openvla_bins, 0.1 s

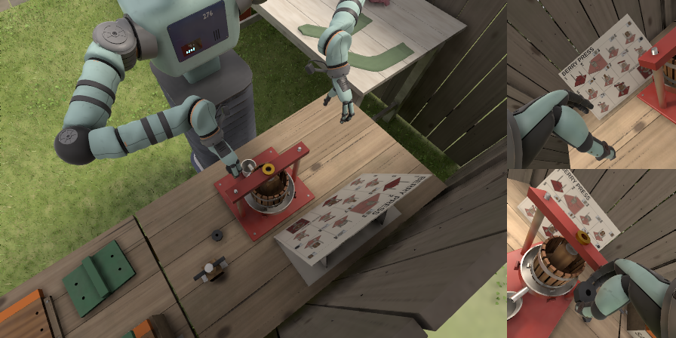R -64 -6 821, 5 43 90, 60 71 -37, 31, tips 13 16 104, 17 60 105, 3 60 105. L 259 -183 867, -7 50 86, -57 -73 38, 70, tips 12 3 105, 18 -80 106, 3 -81 105. Base. Camera 966, -5 -43 -90

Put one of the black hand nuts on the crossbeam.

142 119 119 127 123 119 52 128 128 128 128 128 128 128 128 128 128 128 128 128 128 128 222 128 128 128 128 128 128 128 128 128 128 128 128
